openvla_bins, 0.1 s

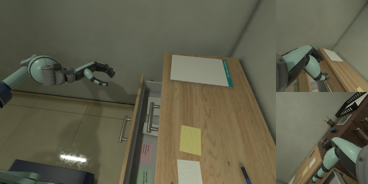R -171 334 286, 68 -48 55, 72 58 -38, 96, tips 15 -12 123, 21 106 124, 4 106 125, -13 107 122. L -125 -59 656, 88 46 10, -33 76 -56, 49, tips 15 -16 124, 21 -80 125, 4 -81 125, -12 -80 122. Camera 1352, -1 -65 -76

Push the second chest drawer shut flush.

128 128 128 128 128 128 255 128 128 128 128 128 128 128 128 128 128 128 128 132 133 140 140 130 136 123 128 125 128 128 129 128 128 129 128 128 128 128
